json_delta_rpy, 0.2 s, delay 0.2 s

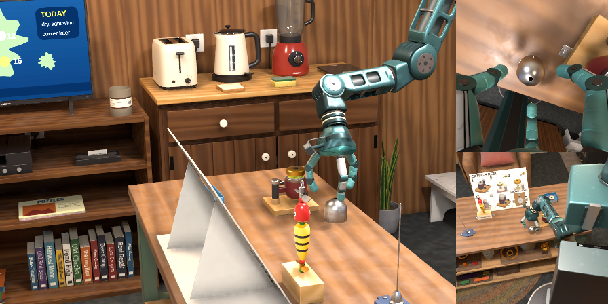R 420 269 81, 0 0 -100, 23 -97 0, 83, tips 0 -50 152, 43 25 153, -43 25 153. Base. Camera 519 1997 697, 9 -95 -29, -100 -9 -3

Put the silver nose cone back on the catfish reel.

{"arm": {"position": {"x": -1.5, "y": -0.2, "z": -12.7}, "grip": 0.50, "thumb": {"thumb_x": 0.0, "thumb_y": 4.9, "thumb_z": 0.0}, "index": {"index_x": -4.0, "index_y": -2.9, "index_z": 0.1}, "middle": {"middle_x": 4.7, "middle_y": -3.3, "middle_z": 0.6}}}
